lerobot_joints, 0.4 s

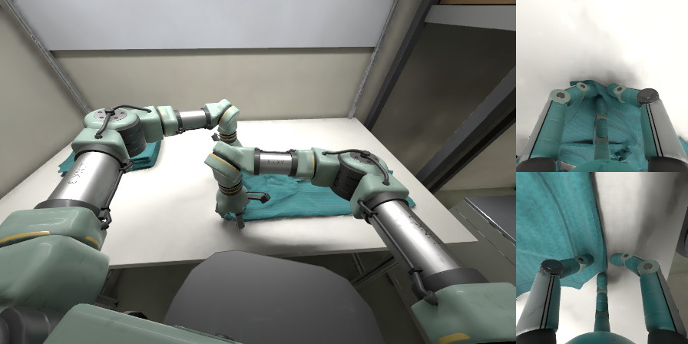R joints 83 -7 -88 94 -136 114 88, 378 139 16, 1 0 -100, -90 43 -1, 29, tips 0 -23 146, 20 11 146, -19 11 147. L joints 93 31 -103 75 -113 95 12, 592 214 14, 0 0 -100, 100 -4 0, 15, tips 0 18 146, 13 -7 144, -11 -7 143. Torso joints 262. Base. Camera 105 17 502, 70 13 -70, 19 -98 0
{"right_j1.pos": 82.5, "right_j2.pos": -7.3, "right_j3.pos": -88.2, "right_j4.pos": 94.0, "right_j5.pos": -135.8, "right_j6.pos": 114.5, "right_j7.pos": 88.5, "right_grip.pos": 21, "right_thumb_x.pos": 0.0, "right_thumb_y.pos": -22.6, "right_thumb_z.pos": 145.7, "right_index_x.pos": 19.8, "right_index_y.pos": 11.3, "right_index_z.pos": 146.4, "right_middle_x.pos": -19.4, "right_middle_y.pos": 11.4, "right_middle_z.pos": 146.7, "left_j1.pos": 93.3, "left_j2.pos": 31.1, "left_j3.pos": -103.1, "left_j4.pos": 75.3, "left_j5.pos": -113.2, "left_j6.pos": 95.1, "left_j7.pos": 12.5, "left_grip.pos": 10, "left_thumb_x.pos": 0.0, "left_thumb_y.pos": 17.7, "left_thumb_z.pos": 145.7, "left_index_x.pos": 12.6, "left_index_y.pos": -7.4, "left_index_z.pos": 144.2, "left_middle_x.pos": -11.5, "left_middle_y.pos": -7.0, "left_middle_z.pos": 143.4, "t1.pos": 262.4, "forward.pos": 0.0, "left.pos": 0.0, "turn_left.pos": 0.0}

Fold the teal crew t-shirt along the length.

{"right_j1.pos": 82.2, "right_j2.pos": -7.3, "right_j3.pos": -88.3, "right_j4.pos": 93.6, "right_j5.pos": -135.7, "right_j6.pos": 114.2, "right_j7.pos": 88.2, "right_grip.pos": 13, "right_thumb_x.pos": 0.0, "right_thumb_y.pos": -17.6, "right_thumb_z.pos": 144.0, "right_index_x.pos": 11.5, "right_index_y.pos": 6.5, "right_index_z.pos": 142.8, "right_middle_x.pos": -10.6, "right_middle_y.pos": 6.4, "right_middle_z.pos": 143.1, "left_j1.pos": 93.0, "left_j2.pos": 31.0, "left_j3.pos": -103.2, "left_j4.pos": 75.1, "left_j5.pos": -113.3, "left_j6.pos": 95.0, "left_j7.pos": 12.4, "left_grip.pos": 18, "left_thumb_x.pos": 0.0, "left_thumb_y.pos": 20.4, "left_thumb_z.pos": 146.8, "left_index_x.pos": 17.2, "left_index_y.pos": -10.0, "left_index_z.pos": 146.3, "left_middle_x.pos": -18.1, "left_middle_y.pos": -10.1, "left_middle_z.pos": 146.7, "t1.pos": 262.1, "forward.pos": 0.1, "left.pos": 0.0, "turn_left.pos": 0.0}
